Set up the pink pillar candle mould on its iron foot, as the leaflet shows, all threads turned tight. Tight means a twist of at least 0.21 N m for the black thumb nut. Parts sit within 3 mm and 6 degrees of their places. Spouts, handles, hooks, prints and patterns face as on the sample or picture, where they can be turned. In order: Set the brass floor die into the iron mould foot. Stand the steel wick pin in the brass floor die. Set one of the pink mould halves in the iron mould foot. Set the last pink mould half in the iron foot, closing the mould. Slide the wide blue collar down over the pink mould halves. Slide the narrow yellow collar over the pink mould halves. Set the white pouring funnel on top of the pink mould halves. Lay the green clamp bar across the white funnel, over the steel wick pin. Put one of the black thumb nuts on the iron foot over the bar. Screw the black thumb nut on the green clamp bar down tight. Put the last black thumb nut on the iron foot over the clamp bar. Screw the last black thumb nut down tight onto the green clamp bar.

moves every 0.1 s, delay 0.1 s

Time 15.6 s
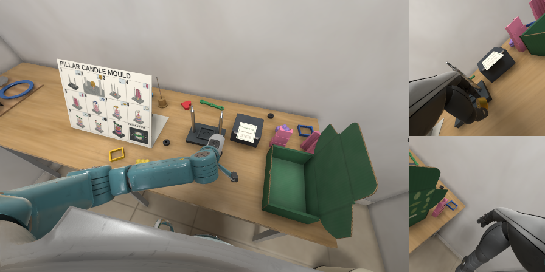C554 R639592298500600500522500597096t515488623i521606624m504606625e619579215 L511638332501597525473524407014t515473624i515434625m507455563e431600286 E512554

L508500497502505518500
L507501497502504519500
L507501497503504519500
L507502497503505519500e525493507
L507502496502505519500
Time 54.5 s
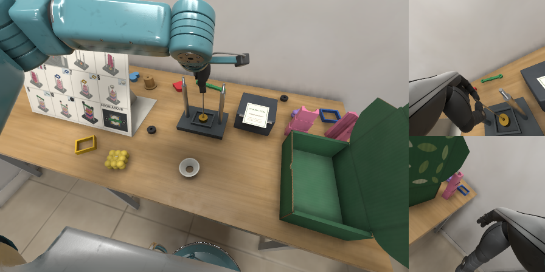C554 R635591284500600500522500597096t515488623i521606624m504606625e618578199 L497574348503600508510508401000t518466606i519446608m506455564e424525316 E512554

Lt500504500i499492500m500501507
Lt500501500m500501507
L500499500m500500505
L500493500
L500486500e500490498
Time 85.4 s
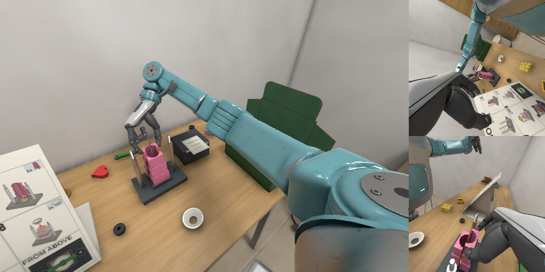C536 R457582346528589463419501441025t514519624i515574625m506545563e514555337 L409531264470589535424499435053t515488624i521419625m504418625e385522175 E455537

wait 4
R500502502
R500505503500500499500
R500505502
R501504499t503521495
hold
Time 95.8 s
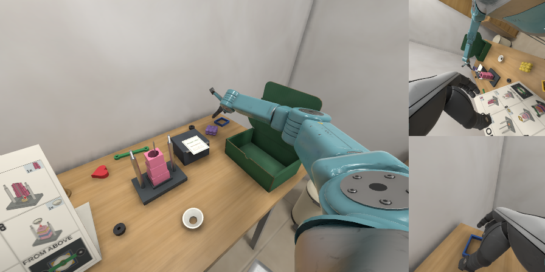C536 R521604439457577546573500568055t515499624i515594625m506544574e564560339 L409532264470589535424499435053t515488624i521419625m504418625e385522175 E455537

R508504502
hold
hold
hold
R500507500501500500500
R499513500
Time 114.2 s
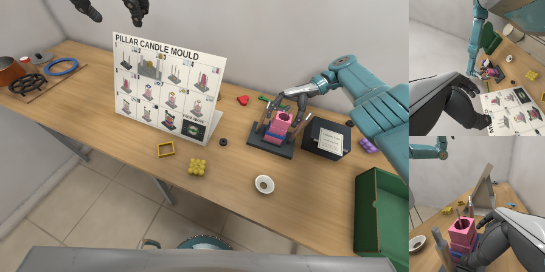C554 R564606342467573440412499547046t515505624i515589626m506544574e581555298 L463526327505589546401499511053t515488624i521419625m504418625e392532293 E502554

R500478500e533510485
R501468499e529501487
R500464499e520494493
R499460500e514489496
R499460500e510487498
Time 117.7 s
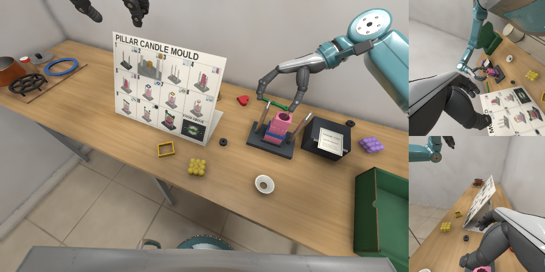C554 R546580334469581451420505559073t515503624i521591625m504591625e607559281 L463526327505589546401499511053t515488624i521419625m504418625e392532293 E502554

R453518480506510493500t500501500i500499500m500498500
R453519482506511493500t500499500
R452520485506511493500
R451520487507511492500m500499500
R450520490507511492500
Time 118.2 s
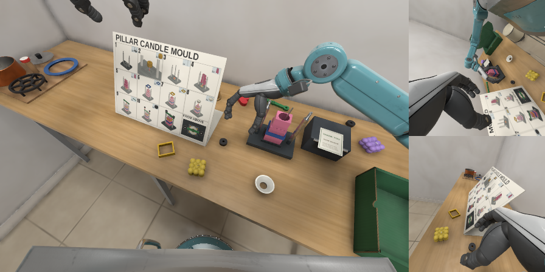C554 R521590325473590466433508574068t515506624i521588625m504590625e606563281 L463525327505589546401499511053t515488624i521419625m504418625e392532293 E502554

R451520493507511492500
R451521496507512492500
R451521499507512491500
R451521501507512491500
R450521503507512491500
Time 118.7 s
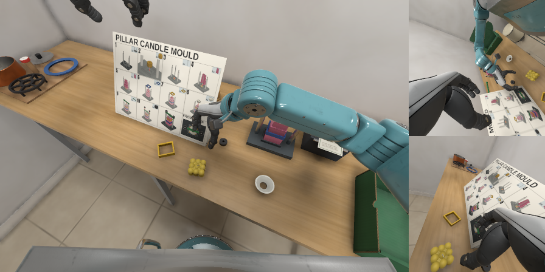C554 R495602322483597481451508587069t515505624i521589625m504589625e585569291 L463525327504589546401499511053t515488624i521419625m504418625e392532293 E502554

R451522505507512492500e438504510
R452521508507511492500
R455520509507511492500e439495503
R464516507506509493500e449489501
R474512506505507495500e463491499
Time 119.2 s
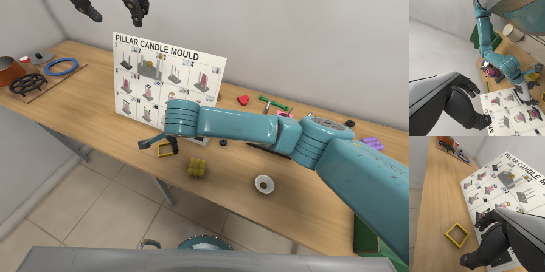C554 R470613325495600495471503596069t515505624i521589625m504589625e553571296 L463526327504589546401499511053t515488624i521419625m504418625e392532293 E502554

R487506504
R496503501
R500500501500500500500
hold
hold
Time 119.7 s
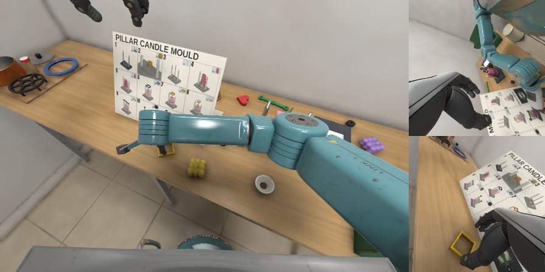C554 R464616327500600500477500597069t515505624i521589625m504589625e543568296 L463525327505589546401499511053t515488624i521419625m504418625e392532293 E502554

R501507500
R501513500
R501517500
R500518500
R500518500500499500500
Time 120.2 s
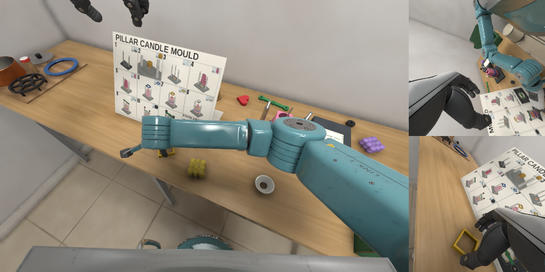C554 R464621327500600500477500597069t515505624i521589625m504589625e543570295 L463525327505589546401499511053t515488624i521419625m504418625e392532293 E502554

R500515500
R501509500
hold
R500500500
Rt500503500i500497500m500497500
Rt500505500i500495500m500495500
Rt500505500i500495500m500495500
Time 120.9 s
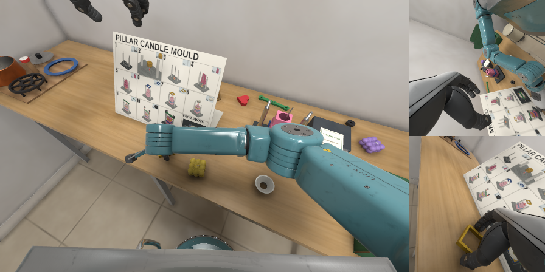C554 R464626327500600500476500597068t515506624i521588625m504588625e543573293 L463525327505589546401499511053t515488624i521419625m504418625e392532293 E502554

Rt500505500i500495500m500495500
Rt500505500i500495500m500495500
Ri500495500m500495500
Rt500504500i500495500m500495500
Rt500504500i500495500m500495500
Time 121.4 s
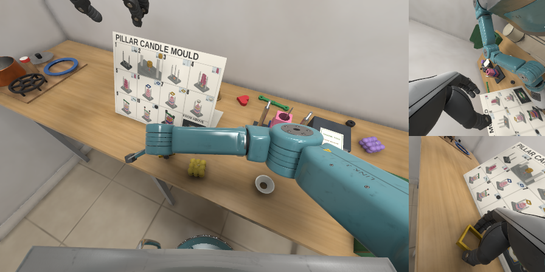C554 R464626327500600500476500597052t515513624i521580625m504580625e543573293 L463525327505589546401499511053t515488624i521419625m504418625e392532293 E502554

Rt500504500i500495500m500495500
Rt500505500i500497500m500498500
Rt501520497i500489498m500495498
Rt502533492i500481496m500491497
Rt503537489i499477494m500488496
Rt503537488i499475493m500486496
Rt503537489
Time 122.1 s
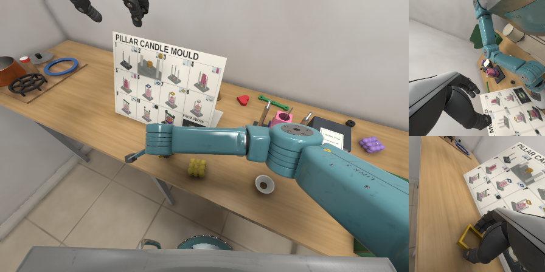C554 R464626327500600500476500597045t515517624i521576625m504577625e543573293 L463525327505589546401499511053t515488624i521419625m504418625e392532293 E502554

hold
hold
hold
R500491500
R502480499500501500500
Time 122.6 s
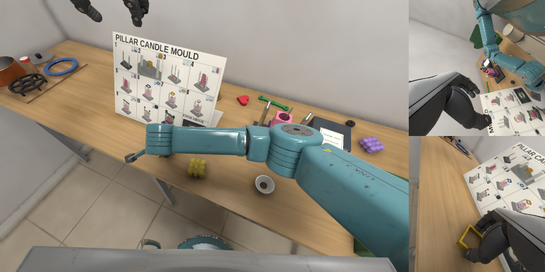C554 R464626327500600500476500597045t515517624i521576625m504576625e543573293 L463525327505589546401499511053t515488624i521419625m504418625e392532293 E502554

R511471497500503500500e510487508
R522468495500504500500
R534470492500507500500
R543474489500509500500
R547477488500510499500
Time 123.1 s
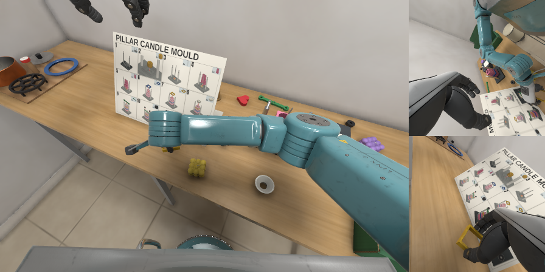C554 R475612324499600500484500599045t515517624i521576625m504576625e554569297 L463526328505589546401499511053t515488624i521419625m504418625e392532293 E502554

R548478488500510499500e535495503
R549478490499510499500e537486504
R549478493499510499500e538477505
R549477497499510499500e540467505
R550478500499510499500e542460503
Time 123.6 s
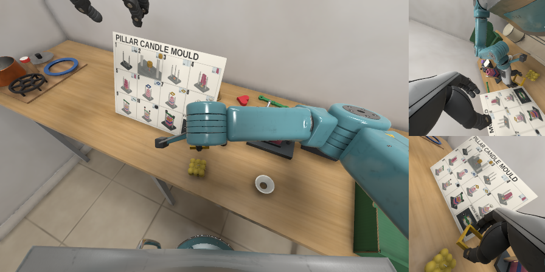C554 R497601319500600500500500600045t515517624i521576625m504576625e570564298 L463526327505589546401499511053t515488624i521419625m504418625e392532293 E502554

R550477504499510500500e543457498
R549478507500510500500e542465492
R549478511500510499500
R548479514499510499500
R547479517499509500500
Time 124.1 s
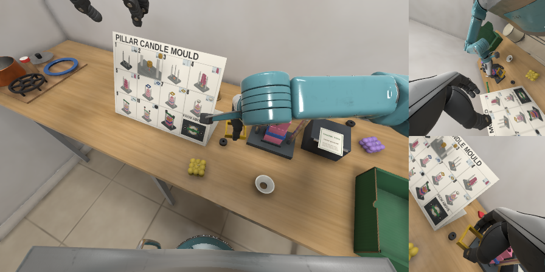C554 R523589322500600500517500599045t515517624i521576625m504576625e592546296 L463525327505589546401499511053t515488624i521419625m504418625e392532293 E502554

R547480519500509500500
R546480520500509499500
R546480521500509499500
R546482521500508500500e522488480
R544489520500508500500e520491481
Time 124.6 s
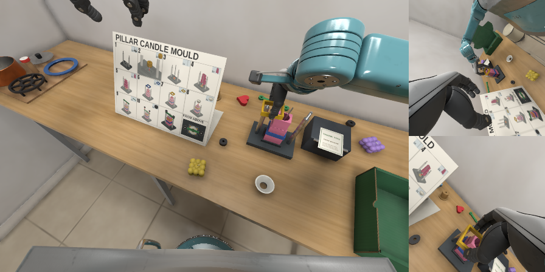C554 R547578331500600499533501594045t515517624i521576625m504576625e608541285 L463525327505589546401499511053t515488624i521419625m504418625e392532293 E502554

R530511513500506500500e513503486
R515534507e506514492
R505539502
R502530500
R500516500
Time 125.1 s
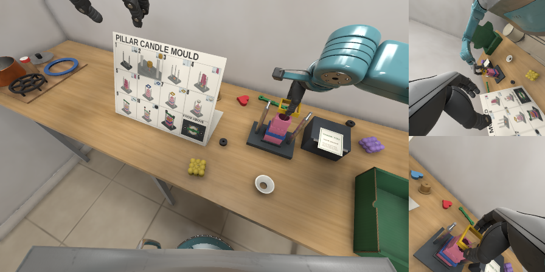C554 R561586337500600499541501591045t515517624i521576625m504576625e615543278 L463526327505589546401499511053t515488624i521419625m504418625e392532293 E502554

hold
hold
hold
hold
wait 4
R500503499501501500500
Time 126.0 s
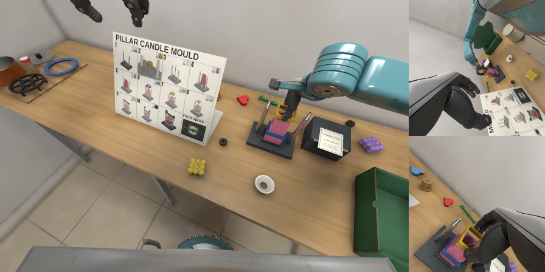C554 R561590337500600499541501591045t515517624i521576625m504576625e615545278 L463526327505589546401499511053t515488624i521419625m504418625e392532293 E502554

R500507499502501501500
R501508500
R501507500
R500504500
hold
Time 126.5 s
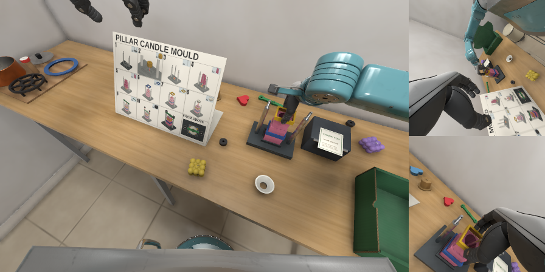C554 R561593337499600501542499591045t515517624i521576625m504576625e615546277 L463526327505589546401499511053t515488624i521419625m504418625e392532293 E502554

hold
R500503500
R500505500
R500506500
R500507500t504537489m500487497
R500508500
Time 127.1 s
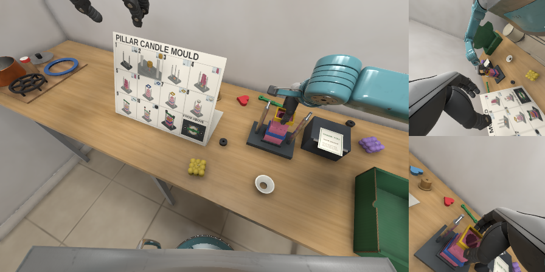C554 R561594337499600502542499591045t515517624i521576625m504576625e615547277 L463526327505589546401499511053t515488624i521419625m504418625e392532293 E502554

R500508500
hold
hold
hold
R500509500
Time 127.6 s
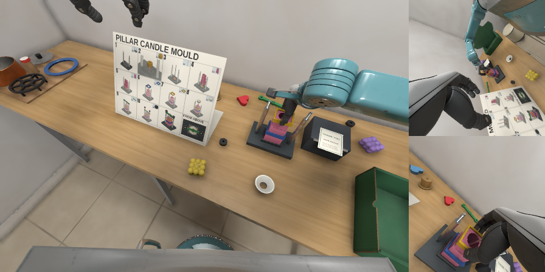C554 R561595337499600502542499591045t515517624i521576625m504576625e615548277 L463526327505589546401499511053t515488624i521419625m504418625e392532293 E502554

R501513500
R500516499
R500516500
R500516500
R501515500
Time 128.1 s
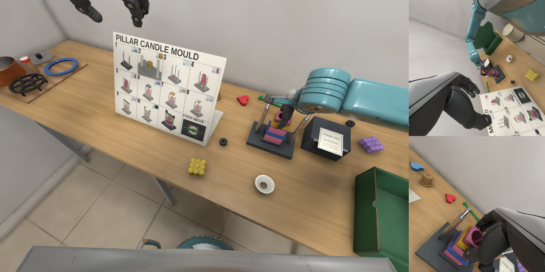C554 R561600337499600501541499591045t515516624i521576625m504576625e615550277 L463526327505589546401499511053t515488624i521419625m504418625e392532293 E502554

R501511500
hold
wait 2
R500502500t502520496i500487498m500493499
R500499500t500501500i500499500m500499500
Rt500499500i500501500m500501500
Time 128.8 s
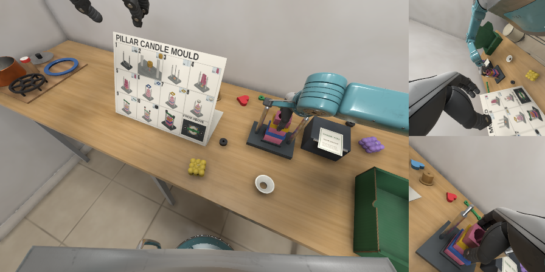C554 R561602337499600501542500591045t515516624i521576625m504576625e615551277 L463526327505589546401499511053t515488624i521419625m504418625e392532293 E502554

Rt500499500i500501500m500502500
Rt500499500i500502500m500502500
Rt500498500i500502500m500503500
Rt500492500i500509500m500508500
Rt500494500i500508500m500506500
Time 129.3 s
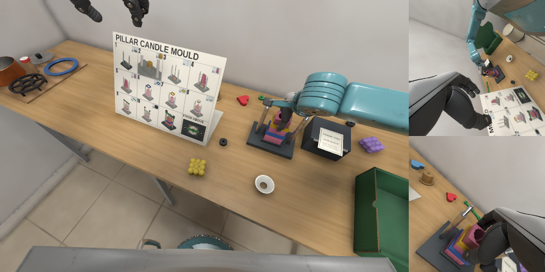C554 R561602337499600501542499591051t515513625i521579625m504579626e615551276 L463525327505589546401499511053t515488624i521419625m504418625e392532293 E502554

Rt500496500i500504500
Rt500500499
R500494500t500501500
R500485500e501490501
R500474500t500494500i500506500m501506500
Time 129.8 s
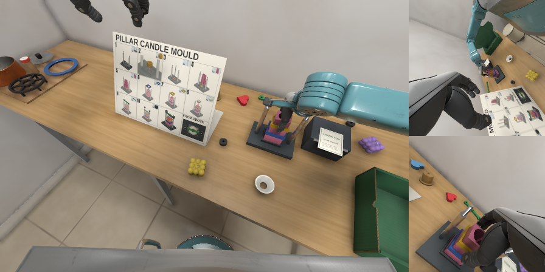C554 R561601337499600501542499591062t515508624i521585626m504585626e615550276 L463525327505589546401499511053t515488624i521419625m504418625e392532293 E502554

R500465500
R499457500500499500500m500505500
R497450499500497500500
R492453497500492500500
R485464495500486500500e498483503
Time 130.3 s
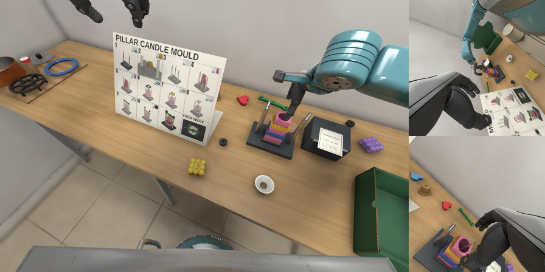C554 R561582337499600501540499592073t515503624i521591626m504591626e615542278 L463526328505589546401499511053t515488624i521419625m504418625e392532293 E502554

R481480494500483499500e499488502
R479496494500481500500
R479506494500481500500
R480511494500481500500
R479512495500481500500
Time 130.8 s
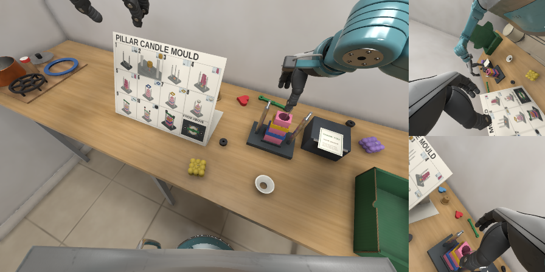C554 R551573334499600501511499599074t515503624i521591626m504591626e615538278 L463526327505589546401499511053t515488624i521419625m504418625e392532293 E502554

R479513494500481500500
R479513494500481500500
R480513494500481500500
R480512494500481500500
R480512494500481500500
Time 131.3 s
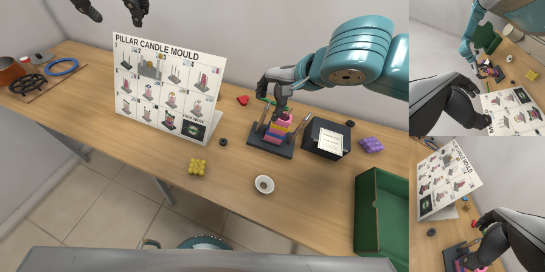C554 R540580331499600501476499597074t515503624i521591626m504591626e614542279 L463526327505589546401499511053t515488624i521419625m504418625e392532293 E502554

R481513493500481500500
R484513493500481500500e499503501
R487512492500481500500
R489511491500482501500
R491513490499482500500
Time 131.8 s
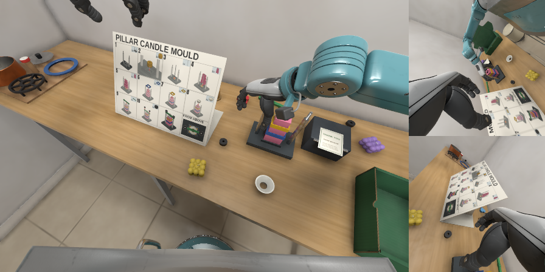C554 R531586327500600501444499583074t515503624i521591626m504591626e613544280 L463525327505589546401499511053t515488624i521419625m504418625e392532293 E502554

R493513489500481500500
R496512488500481500500
R499512487500481500500
R501512486500481500500
R503513485500481500500
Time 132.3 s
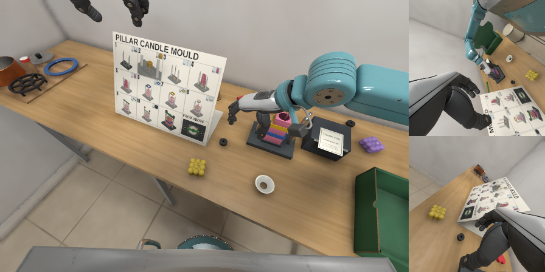C554 R528592321499600501420499560074t515503624i521591626m504591626e614547278 L463525327505589546401499511053t515488624i521419625m504418625e392532293 E502554

R506513485500481500500
R509512484500481500500
R511512483500481500500
R512512482500481500500
R512512483500481499500
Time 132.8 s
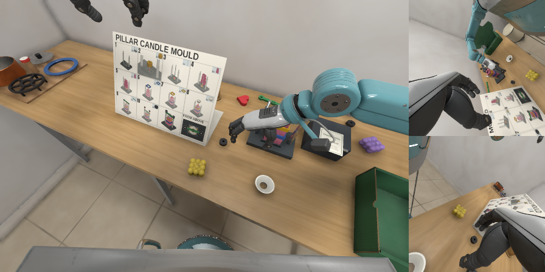C554 R532599312499600501403499526074t515503624i521591626m504591626e619550272 L463525327505589546401499511053t515488624i521419625m504418625e392532293 E502554

R512513483500481499500
R512513482499480500500e504500494
R512512482499480500500
R512512483500481499500
R512513482500481499500
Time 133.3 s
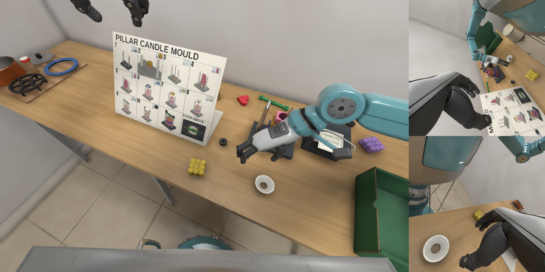C554 R537605304499600500400499494074t515503624i521591626m504591626e621550269 L463525327505589546401499511053t515488624i521419625m504418625e392532293 E502554

R512512482500481500500
R512512483500482500500
R511511485500484500500
R508508488500487499500
R505505492500492499500
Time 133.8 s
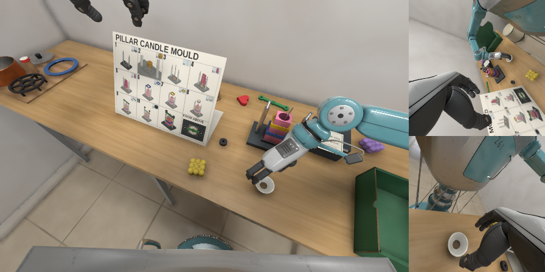C554 R544611295499600500407499462074t515503624i521591626m504591626e622553266 L463525327505589546401499511053t515488624i521419625m504418625e392532293 E502554

R502502497500496500500
hold
hold
hold
R500507500
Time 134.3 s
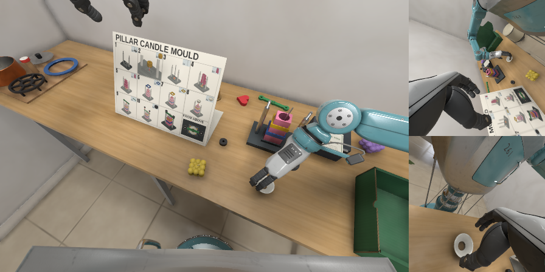C554 R545613293500600500411500455074t515503624i521591626m504591626e622553266 L463525327505589546401499511053t515488624i521419625m504418625e392532293 E502554

R500513500500500499500
R500517500
R500518500
R500518500
R500515500
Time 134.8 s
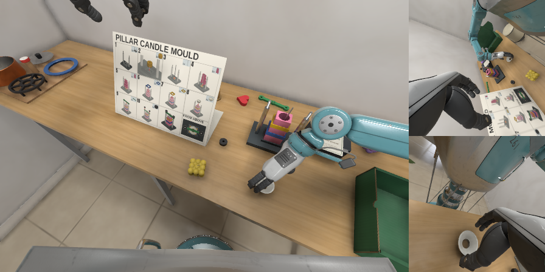C554 R545619293500600500411501455074t515503624i521591626m504591626e621556266 L463525327505589546401499511053t515488624i521419625m504418625e392532293 E502554

R500509500
hold
hold
R500500500t500504500i500498500m500497500
Rt500506500i500496500m500495500
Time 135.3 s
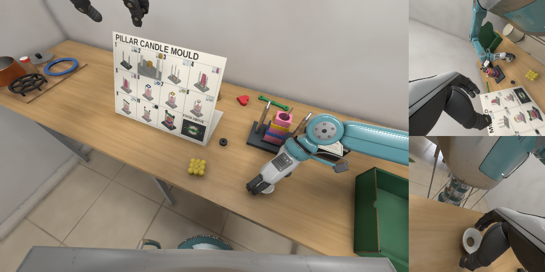C554 R545623293500600500411501455074t515503624i521591626m504591626e620558266 L463525327505589546401499511053t515488624i521419625m504418625e392532293 E502554

Rt500506500i500496500
Rt500506500i500496500m500495500
Rt500505500i500496500m500495500
Rt500505500i500496500m500495500
Rt500504500i500495500m500495500
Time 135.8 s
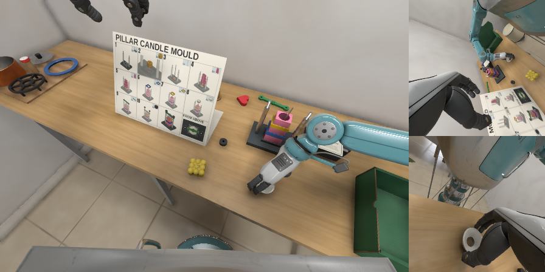C554 R545623293500600500411501455058t515511624i521585626m504583626e620558266 L463525327505589546401499511053t515488624i521419625m504418625e392532293 E502554

Rt500504500i500495500m500495500
Rt500499500i500495500m500499500
Rt500501500i501500500m500499500
Rt500506500i500498500m500498499
Rt500511499i500496499m500496499
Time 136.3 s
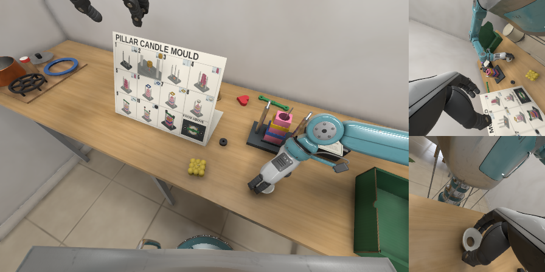C554 R545623293500600500411501455054t515512624i521581626m504580626e620558266 L463525327505589546401499511053t515488624i521419625m504418625e392532293 E502554

Rt501513499i500493499
Rm500496499
Rt501512499i500493500m500494499
hold
hold
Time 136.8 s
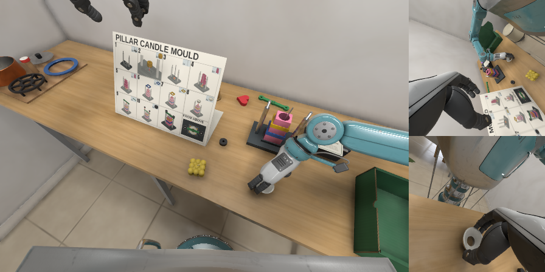C554 R545623293500600500411501455051t515514624i521580625m504580625e620558266 L463525327505589546401499511053t515488624i521419625m504418625e392532293 E502554

R500490500i499493499
R500478500
R500465501500501500500e504483500
R500455502500502500500e505479500
R501448503500504500500e506478498
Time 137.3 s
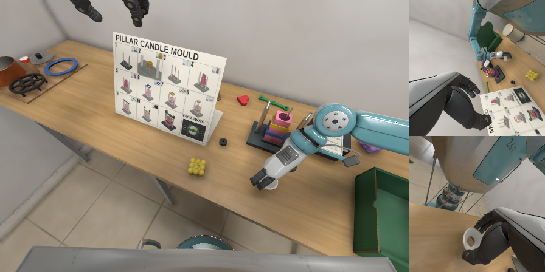C554 R545613293500600500410501456051t515514624i521579625m504579625e621554266 L463526327505589546401499511053t515488624i521419625m504418625e392532293 E502554

R502448506499508500500
R503455510499513500500
R504466513500517500500
R505478514500519500500
R505487514500520500500
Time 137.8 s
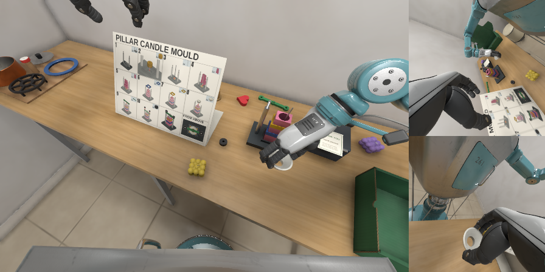C554 R546590297501600500403501476051t515514624i521579625m504579625e625545264 L463526327505589546401499511053t515488624i521419625m504418625e392532293 E502554

R505491514500520500500
R505492514500520500500
R505492515500519500500
R505492515501519500500
R505492515501520500500
